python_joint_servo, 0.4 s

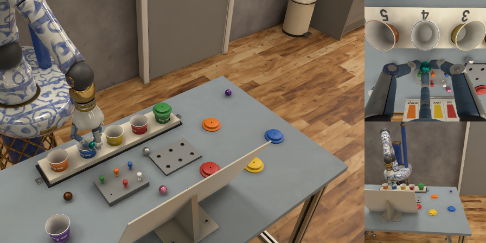R joints -9 20 8 119 -4 40 -42, 435 109 115, 1 1 -100, 48 87 2, 21, tips 0 -19 146, 16 9 145, -16 9 145. Torso joints 582. Base. Camera 1251 -184 949, -59 46 -66, 59 81 4
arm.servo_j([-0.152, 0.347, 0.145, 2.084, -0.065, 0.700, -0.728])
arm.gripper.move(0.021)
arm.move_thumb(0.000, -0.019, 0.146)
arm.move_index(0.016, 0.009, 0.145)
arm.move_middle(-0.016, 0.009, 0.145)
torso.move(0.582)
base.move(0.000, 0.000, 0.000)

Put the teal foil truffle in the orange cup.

arm.servo_j([0.028, 0.236, 0.111, 2.290, -0.037, 0.612, -0.955])
arm.gripper.move(0.006)
arm.move_thumb(0.000, -0.013, 0.143)
arm.move_index(0.007, 0.004, 0.141)
arm.move_middle(-0.007, 0.004, 0.141)
